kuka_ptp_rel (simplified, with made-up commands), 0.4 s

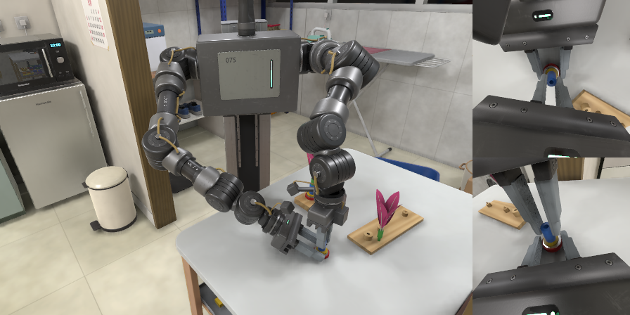R joints 65 8 -91 64 -12 3 -113, 657 128 795, 36 83 -42, 92 -40 0, 37. L joints 101 -1 -138 56 -53 34 -158, 660 132 830, 0 0 -100, -74 67 0, 17. Torso joints 666. Base. Camera 1233 -89 1396, -88 2 -48, 5 100 -4

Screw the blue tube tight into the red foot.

R: PTP_REL {A1 0.00, A2 0.04, A3 0.01, A4 0.07, A5 0.01, A6 -0.03, A7 0.00}
R: GRIP(31.7)
L: PTP_REL {A1 0.37, A2 0.16, A3 -0.49, A4 0.81, A5 0.92, A6 -0.10, A7 -4.37}
L: GRIP(10.7)
